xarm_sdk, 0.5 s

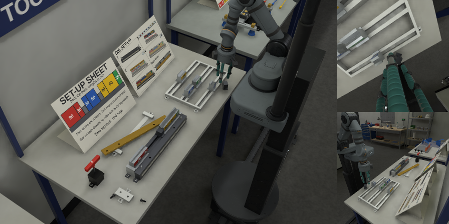R 326 -148 948, 1 0 -100, 19 -98 0, 53. Base. Camera -221 1310 2295, 36 -58 -73, -85 -53 0
arm.set_servo_cartesian([325.9, -147.7, 947.6, 180.0, -0.3, 11.1])
arm.set_gripper_position(350)
base.move(0.0, 0.0, 0.0)

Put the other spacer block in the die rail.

arm.set_servo_cartesian([304.9, -170.5, 945.3, 179.9, -0.1, 8.9])
base.move(-0.1, 0.1, 0.0)
